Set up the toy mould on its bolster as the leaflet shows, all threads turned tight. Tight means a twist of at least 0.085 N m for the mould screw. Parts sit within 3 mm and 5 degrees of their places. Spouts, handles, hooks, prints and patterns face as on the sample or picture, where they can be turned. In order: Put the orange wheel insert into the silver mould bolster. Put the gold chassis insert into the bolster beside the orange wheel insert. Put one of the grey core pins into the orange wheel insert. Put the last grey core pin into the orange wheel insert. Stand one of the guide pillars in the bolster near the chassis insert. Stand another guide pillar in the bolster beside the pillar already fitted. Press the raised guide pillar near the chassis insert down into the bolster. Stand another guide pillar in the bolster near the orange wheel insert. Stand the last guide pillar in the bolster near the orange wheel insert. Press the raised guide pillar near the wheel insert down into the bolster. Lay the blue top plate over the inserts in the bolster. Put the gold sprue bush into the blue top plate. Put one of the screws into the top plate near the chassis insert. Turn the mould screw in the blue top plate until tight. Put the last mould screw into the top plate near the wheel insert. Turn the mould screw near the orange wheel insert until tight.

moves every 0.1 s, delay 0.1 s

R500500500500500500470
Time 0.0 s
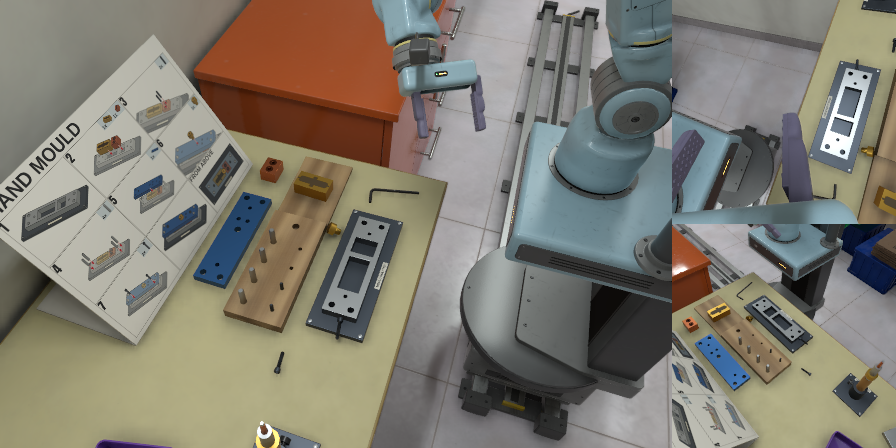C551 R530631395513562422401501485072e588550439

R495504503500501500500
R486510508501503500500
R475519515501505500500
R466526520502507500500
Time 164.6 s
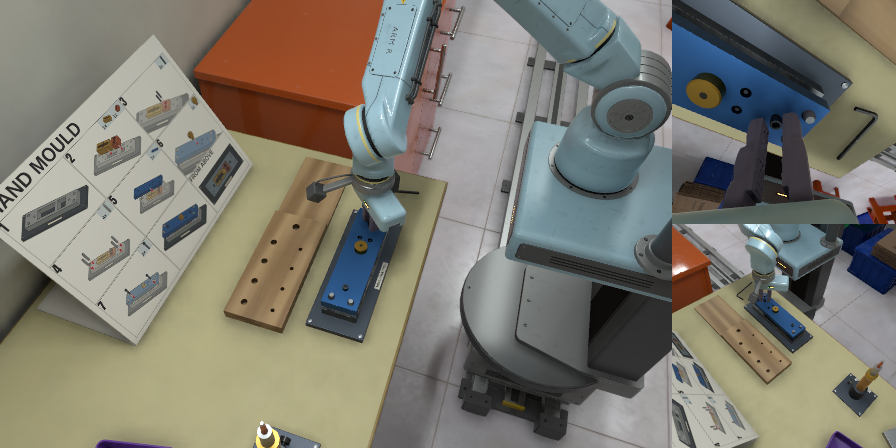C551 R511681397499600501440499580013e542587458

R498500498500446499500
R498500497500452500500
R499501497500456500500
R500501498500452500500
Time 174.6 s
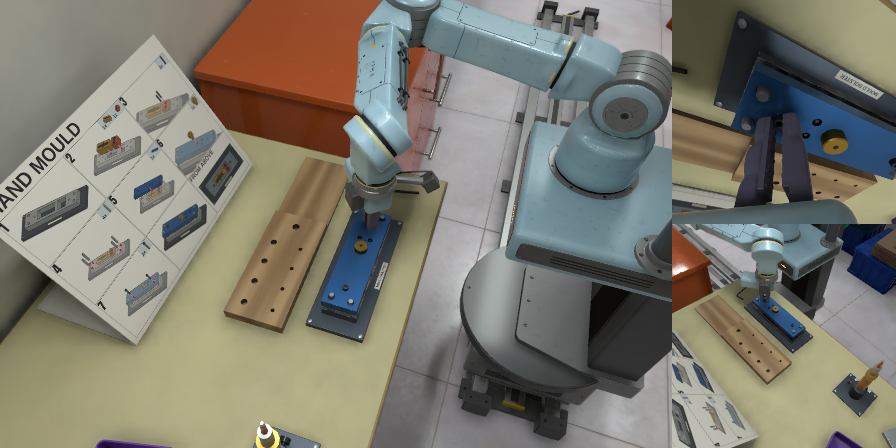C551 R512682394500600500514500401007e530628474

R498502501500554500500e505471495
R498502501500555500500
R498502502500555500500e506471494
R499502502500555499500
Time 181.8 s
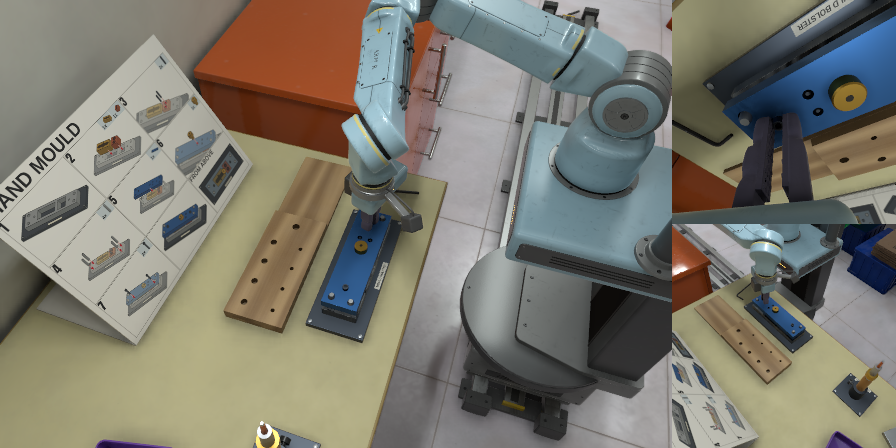C551 R511682395500600500423500436008e533613471

R499500502500554500500e508471491
R500500502500554500500
R500500502500554500500e509472489
R501500502500554500500
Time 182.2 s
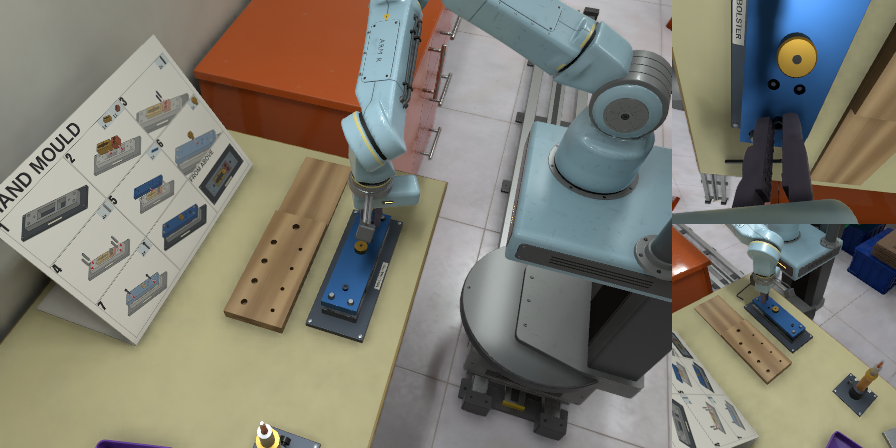C551 R511682396499600500401499512008e537600466

R501500502500554500500e510473485
R502500501500555500500
R502500501500554500500e511475482
R502500501500554500500
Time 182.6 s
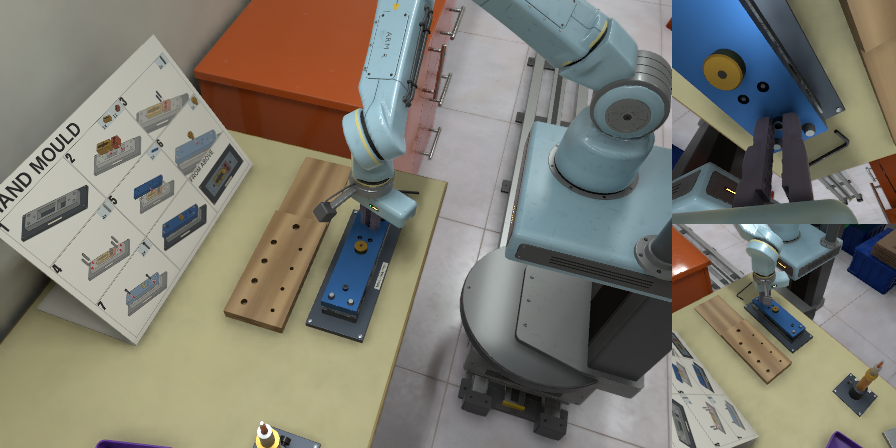C551 R511682396500600500441499580008e541589459

R502500500500554500500
R502500500500555500500e511478478
R502500499500554500500
R502500499500554500500
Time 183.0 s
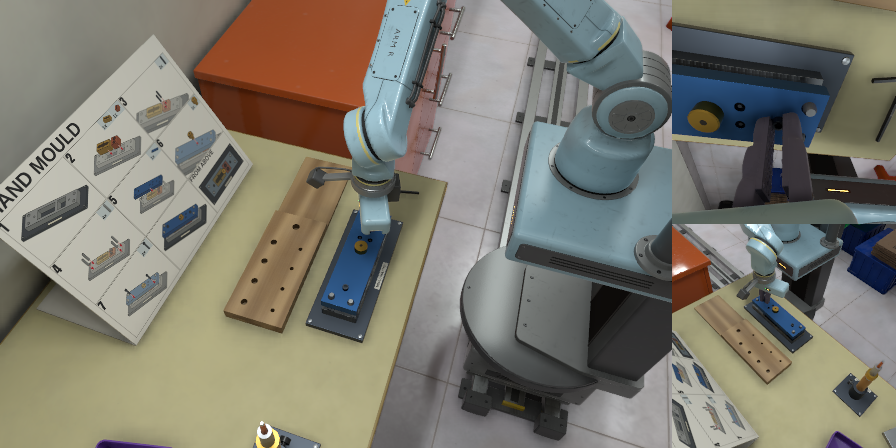C551 R512682396500600500518500598008e546579449

R502500498500554501500e511484476
R502500498500554501500
R501500498500550500500
R500500499500531500500
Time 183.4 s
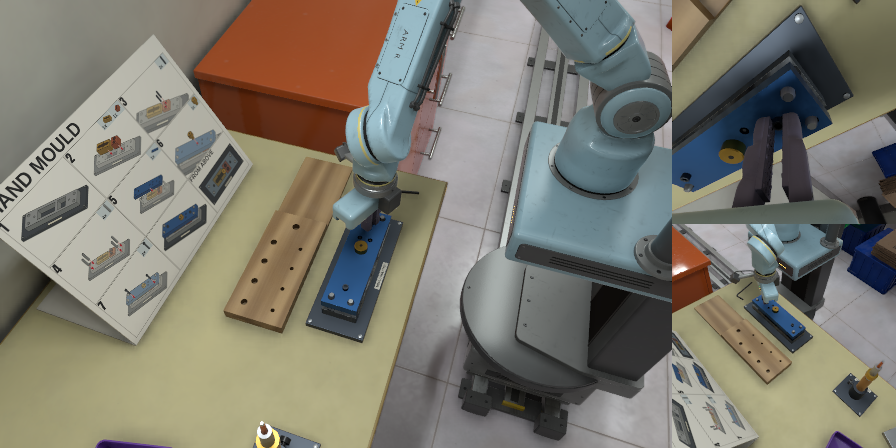C551 R513682396499600500582501557008e550573439

R500500499500511500500
hold
hold
R501500500500500500510
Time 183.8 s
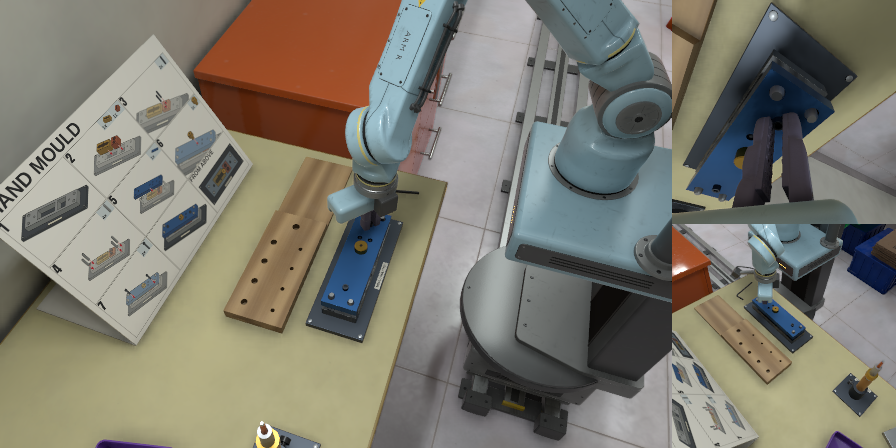C551 R513682396499600500588501548008e551572438

R501500501500496500505e498502507
R500500502501475500500e493508517
R499500503500453500500
R498500502500443500500
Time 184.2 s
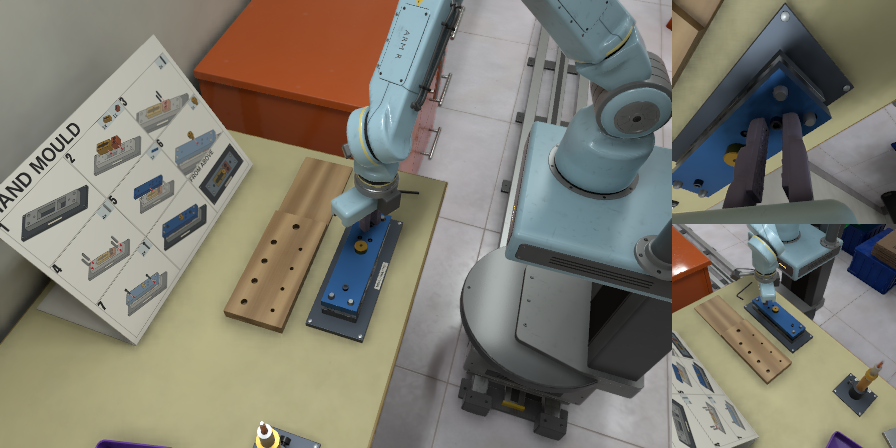C551 R513682396499600500565500576013e549575444

R497500502500441500500
R496500501500442500500e487522527
R497500500500442500500e486525528
R497501499500440500500
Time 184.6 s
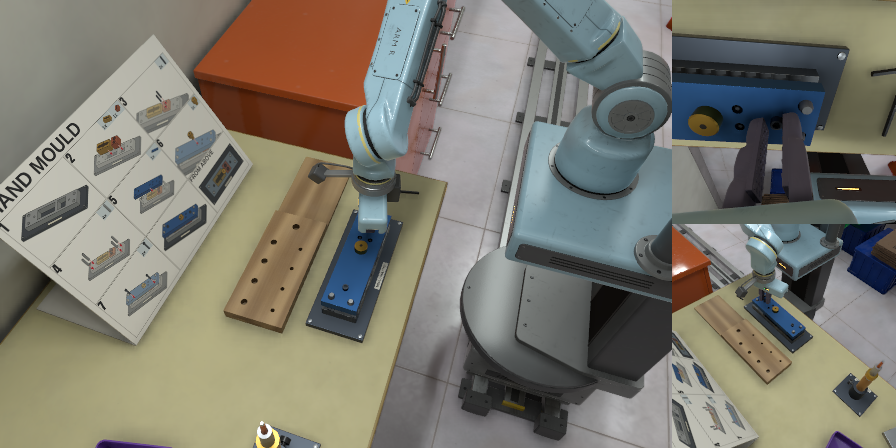C551 R512682397499600500483500599013e543584455

R497501499500441500500e487528522
R497500499500441500500
R498500498500441500500e488530518
R499500497501441500500
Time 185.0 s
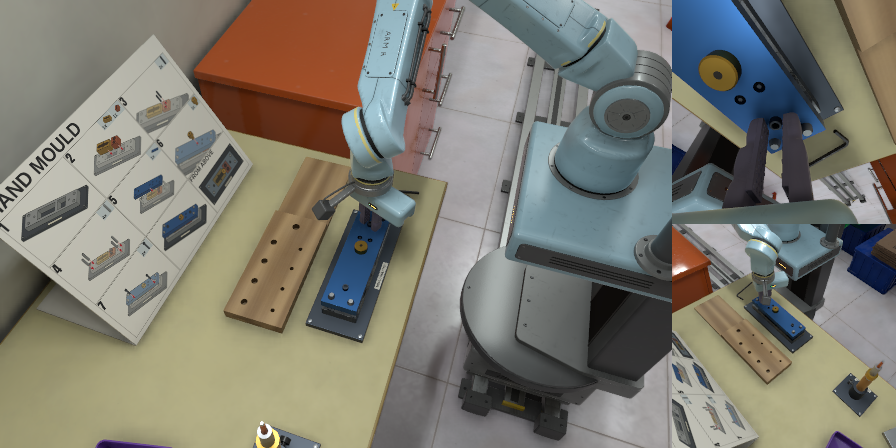C551 R511682396499600500413499549013e538596465

R499501497501442500500e488532513
R500500497501441500500
R500501497500441500500e490533510
R501500497500441500500e490535508
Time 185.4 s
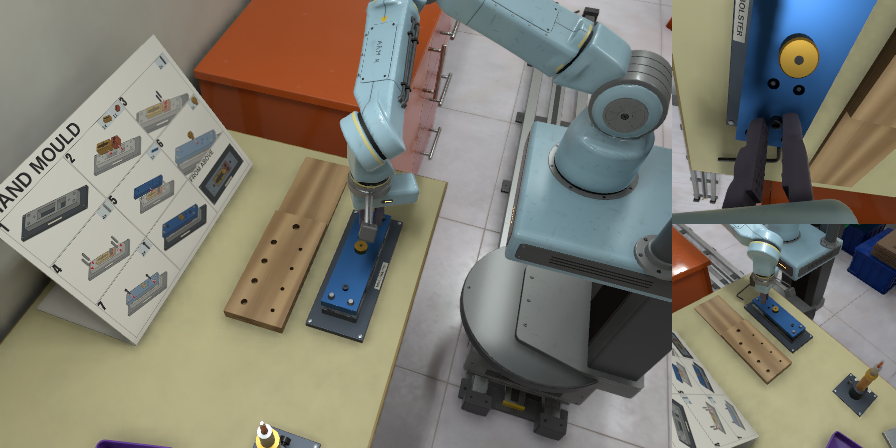C551 R511682395499600500407499464013e534610470

R501501498501442500500
R502500497501442500500e492531504
R503500497500442500500
R503501499500441500500e494533503
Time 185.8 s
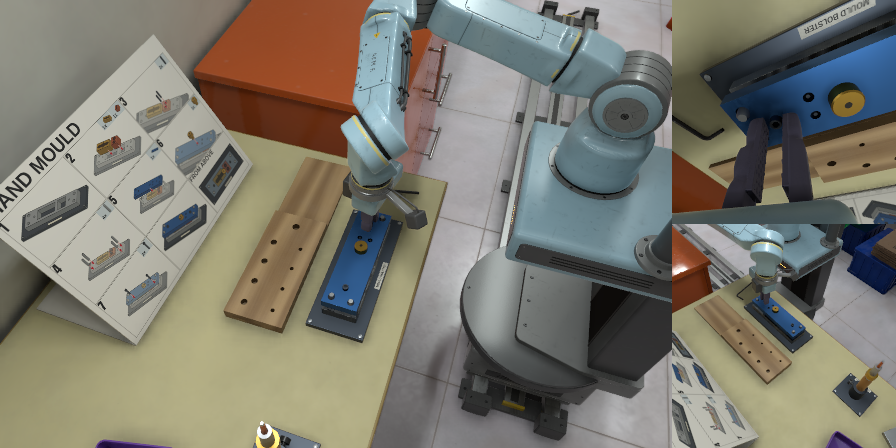C551 R511682394500600500469500405013e530624473

R504501500501441500500e495533503
R503501500501440500500e495534500
R503500500500442500500
R503500501500442500500e498530501
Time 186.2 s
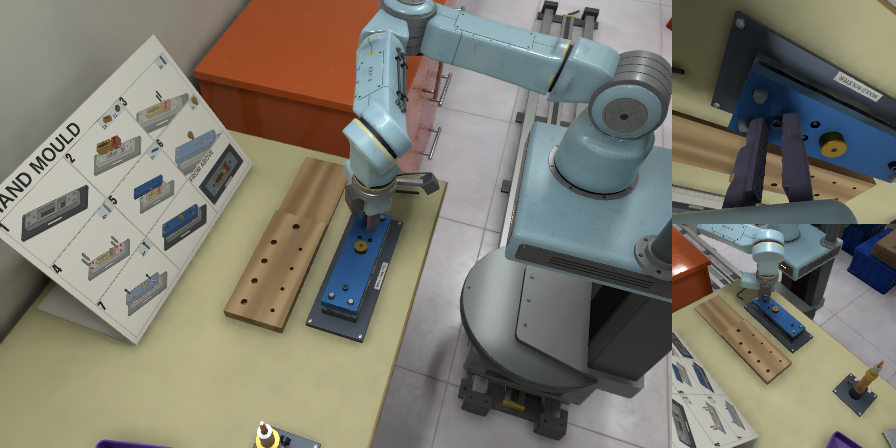C551 R513682394500600500553500416013e529637473

R503501502500441501500e498532499
R502501503500440501500e499533497
R501500503501445500500
R500500502501466500500e500518498
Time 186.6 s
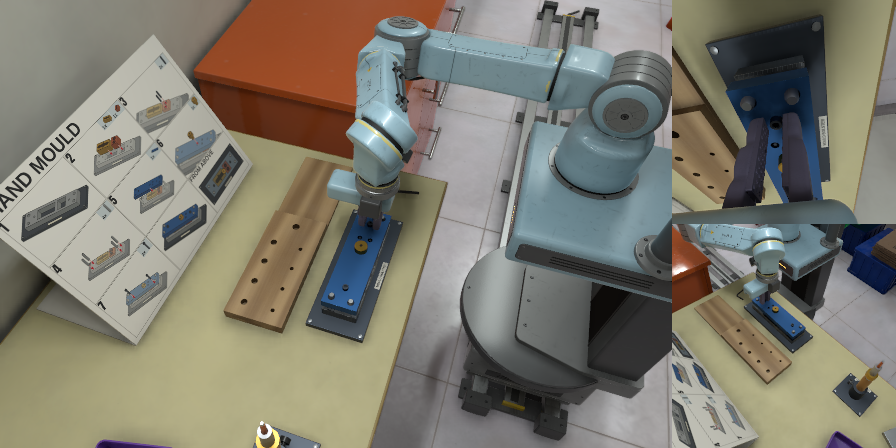C551 R514682395500600500599500486013e528650473

hold
hold
hold
R499501500500500500486
R499501500500504500500
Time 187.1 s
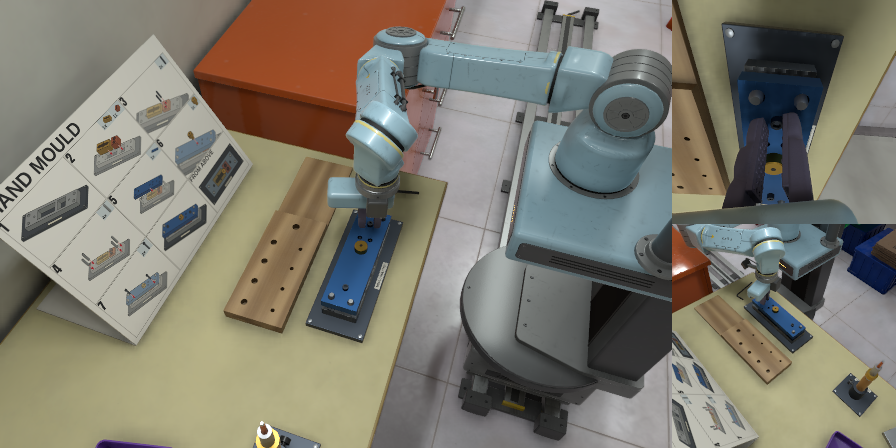C551 R514682395499600500600501497013e528653472

R499500499500521500500
R499500499500540500500e500480503
R498499499499549500500
R498500499499550500500e502473504
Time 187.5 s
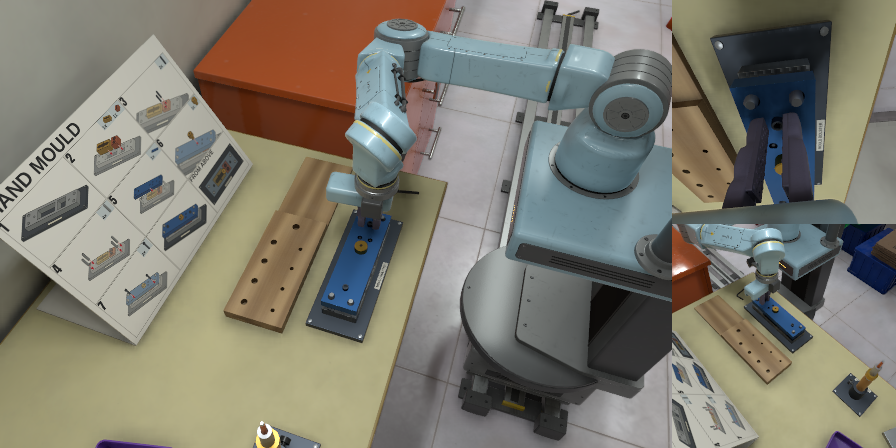C551 R513683395500600500591500458011e528645473

R498499499500551500500e502472503
R498499499500551500500
R498499500500550500500e503470500
R498499500500551500500e503473498
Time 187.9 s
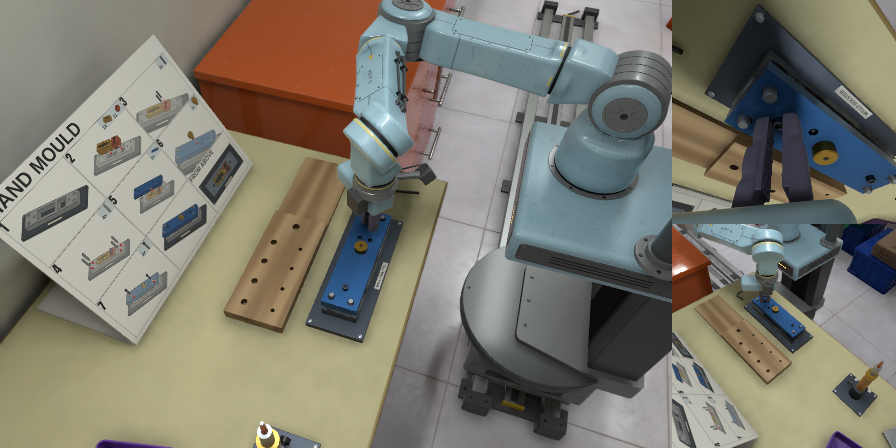C551 R512683394499600500537500407008e529633474

R498499500500551500500
R498499501500551500500e504472496
R499499501500550499500
R499499501500550499500e506470496
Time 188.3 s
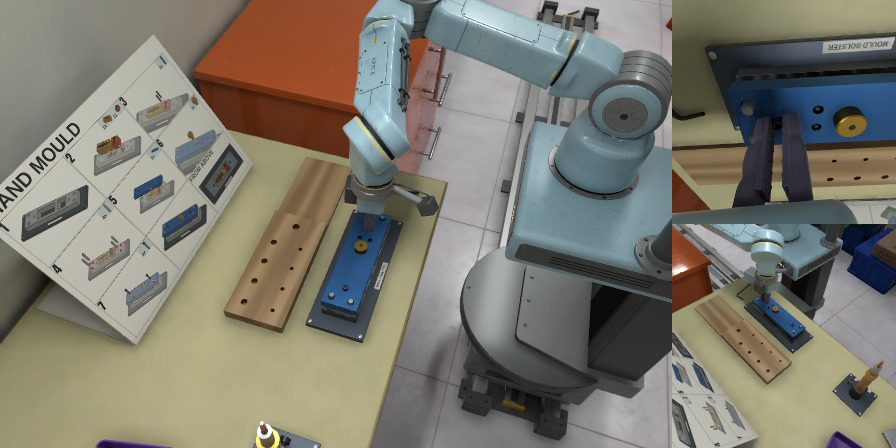C551 R512683394499600500463500407008e531621473

R499499502500550500500e506472494
R499499502500548500500
R500499501500536500500e505480494
R500499501500524500500
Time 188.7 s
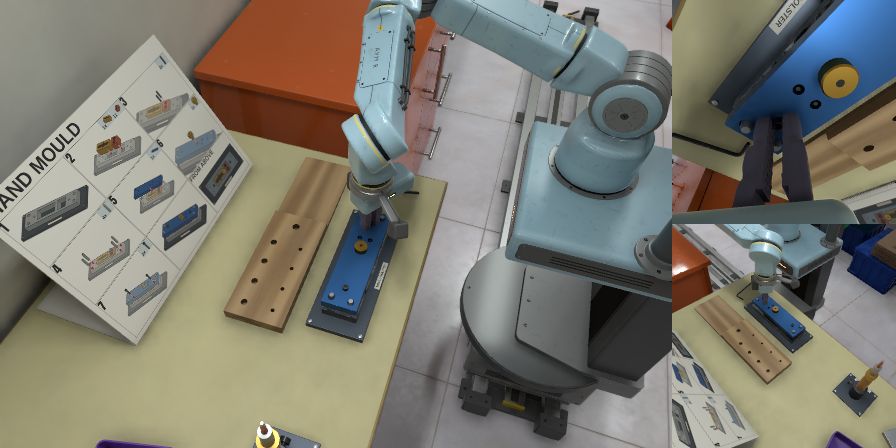C551 R511683395499600500411499454008e533611470

R500499501500518499500
R500499501500517500500
R500499501500517500500e503491497
R501499501500519500500
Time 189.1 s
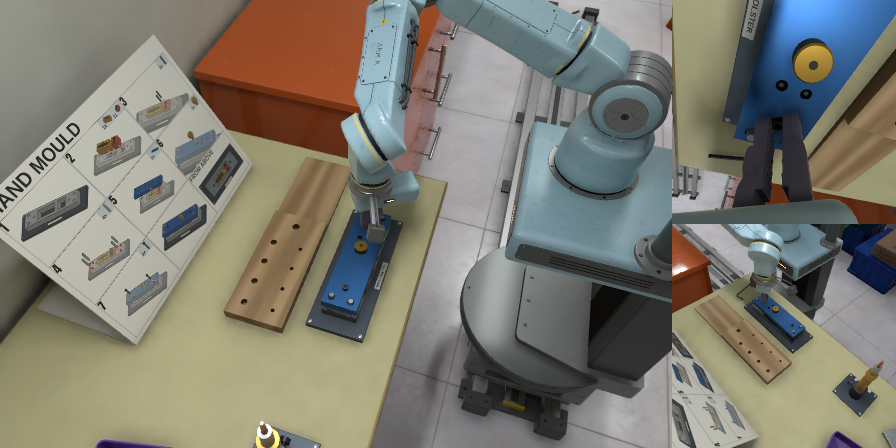C551 R511683395499600500402499481008e535606469

R501499501500530500500e505484494
R501499501500543500500
R501499501500549500500e509474488
R502499501500549500500
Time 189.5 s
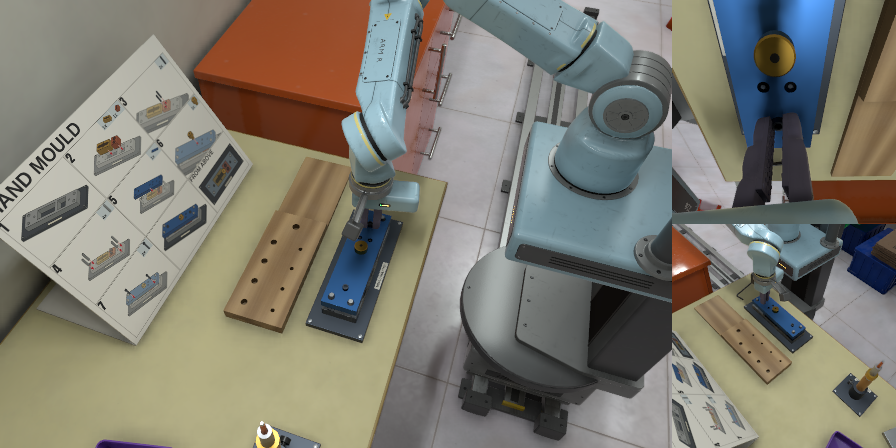C551 R511683396499600500405499532008e537598465

R502499501499541500500
R501499501500533500500e506485491
R501499500500529500500
R501499500500528500500
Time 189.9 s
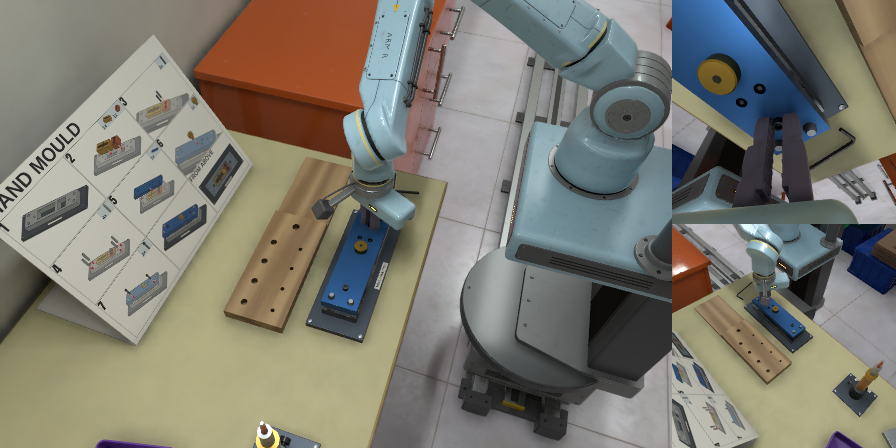C551 R511683396499600501438499579008e540590460

R502499500500528500500
R502499500500527500500
R502499500500527500500e505489491
R501499499500527500500
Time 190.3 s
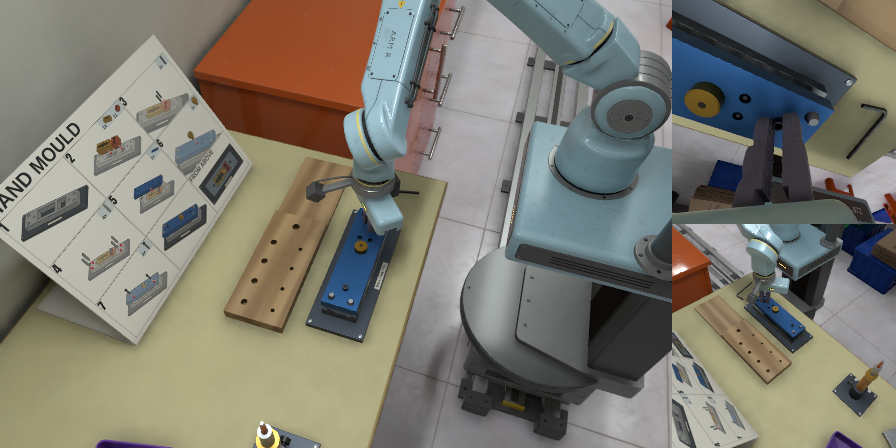C551 R512683397499600501476499597008e543585455

R501499499500528500500
R501499499500528500500
R501499499500528500500
R501499499500526500500e506491490
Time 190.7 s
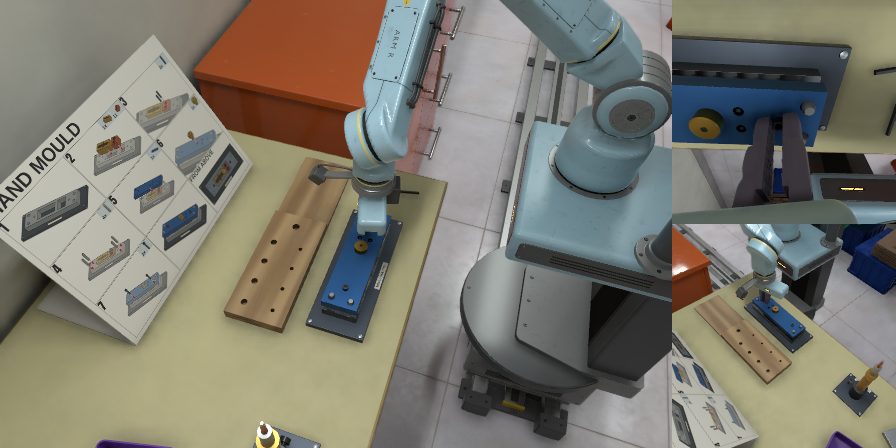C551 R512683396500600501518499598008e545580449

R501499499500520500500
R501499499500513501500
R501499499500510501500
R501499499499510500500
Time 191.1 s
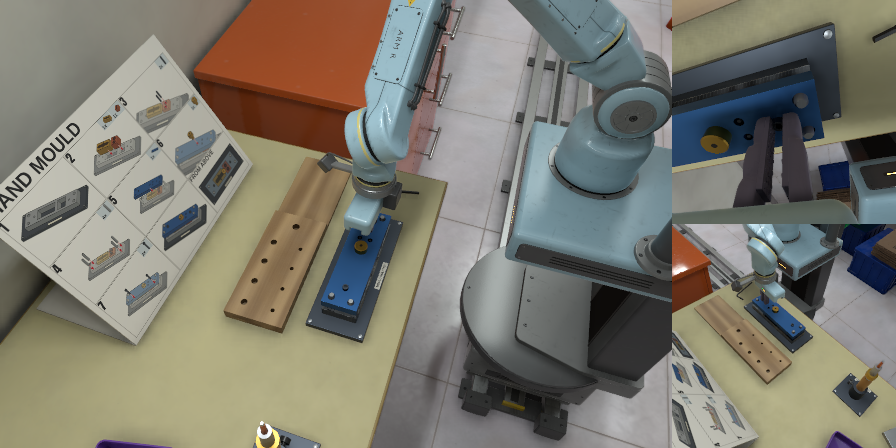C551 R512682396499600501543500590008e547578446

R501499499499509499500
R501499499500509500500
R501499499500509500500
R501499499500509500500
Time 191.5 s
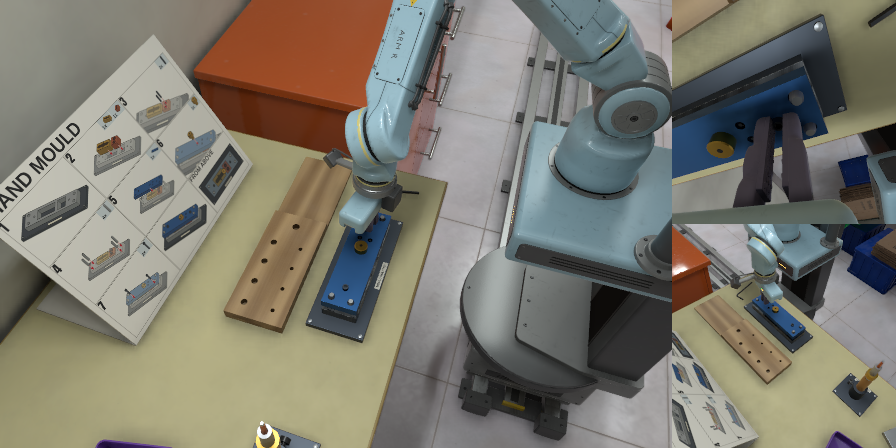C551 R513682396499600500556500583008e548576445

R500500500500500500500
hold
hold
hold
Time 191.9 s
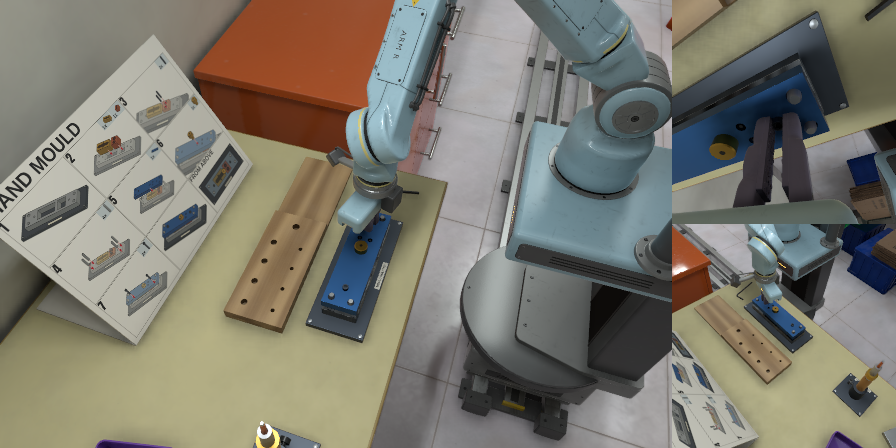C551 R513682396499600500557500582008e548576444

hold
R500500500500500500510
R500499501500500500505
R501498502499500500500
R501494501
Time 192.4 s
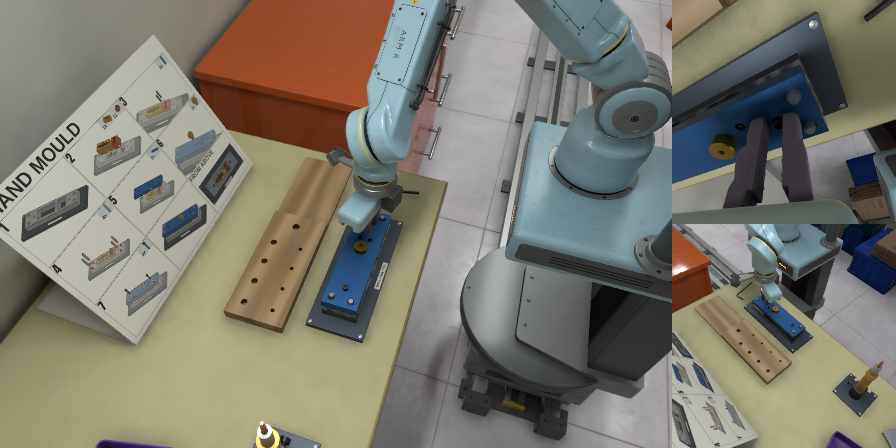C551 R513682397499600500557500582013e548576445

R500491501
R500493500
hold
hold
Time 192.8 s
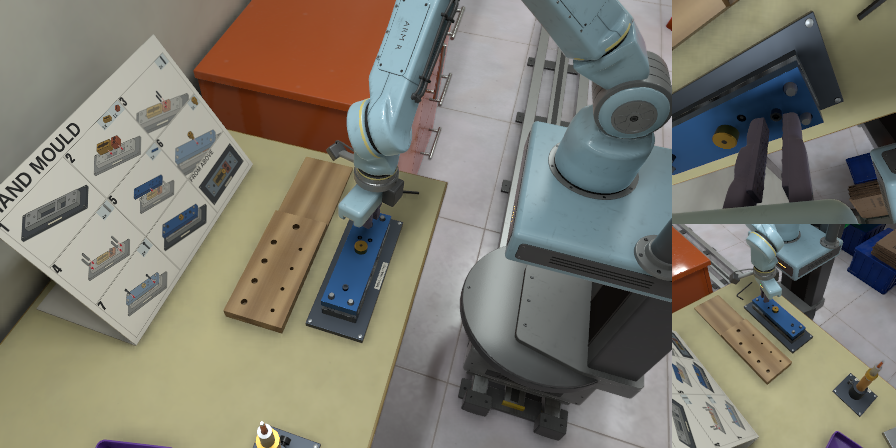C551 R513679397499600500557501582013e550574446

R498498495500490499500
R496496490500479500500
R493496485500468500500
R492496480500459500500e484519506
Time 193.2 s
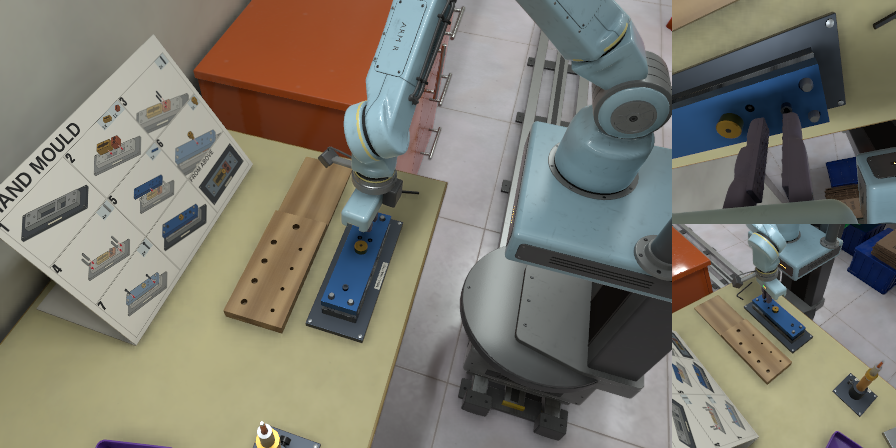C551 R511678393500600500532501595013e547577447

R491498479500456500500e481524505
R491499478500455500500e481525502
R491500478500455500500e482525499
R491500478500454500500e482526498
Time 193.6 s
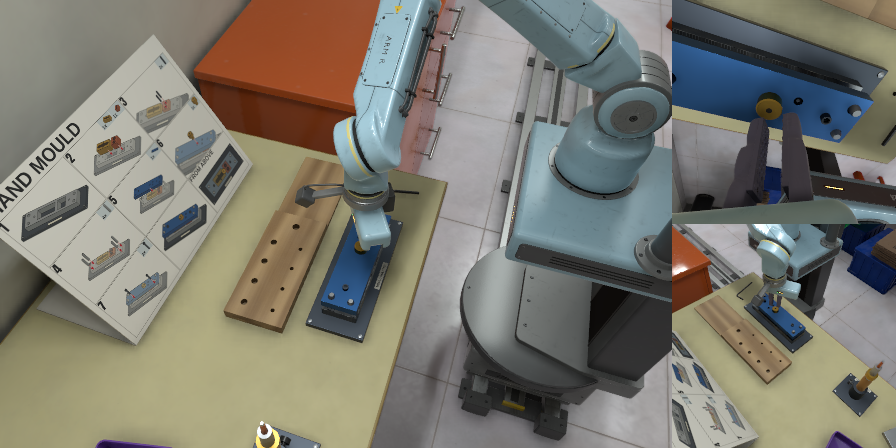C551 R508678383500600500465500594013e539588448

R491500479500454500500e482527497
R491500478500455500500e483528494
R491501478500455500500e484528492
R491501478500454501500e485528490
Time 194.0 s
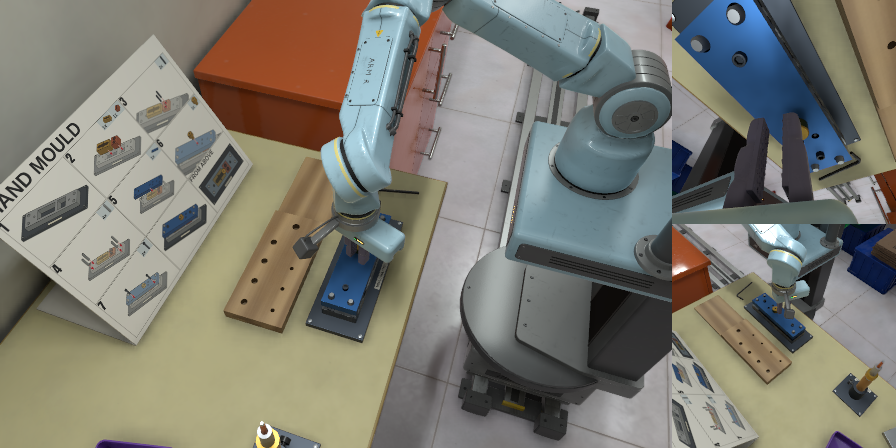C551 R504678374500600500414500551013e532600445

R491502478500455501500e486529489
R492504478500456500500e487529487
R493505483500464500500e490524488
R495504487500474500500e493518491
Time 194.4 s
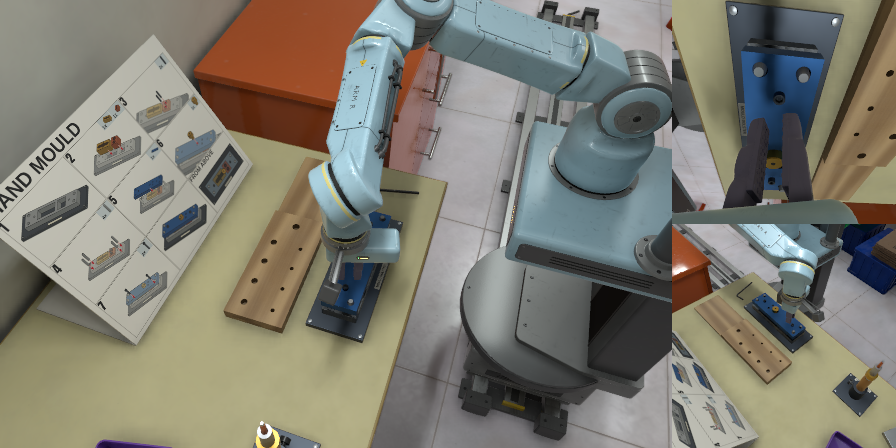C551 R500679365500600500400500490013e526612440

R497503494500487500500
R499501498500496500500
hold
hold
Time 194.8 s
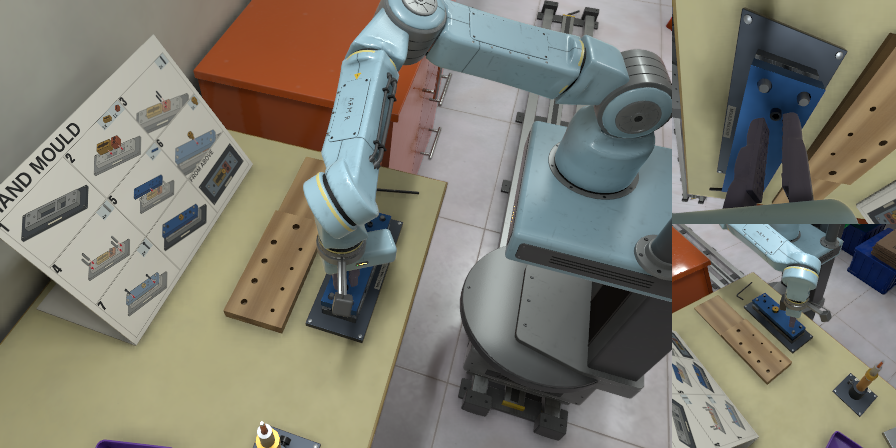C551 R499680364500600500402500478013e525614439

R501503500
R501506500
R501507500501500500500
R500505500
hold
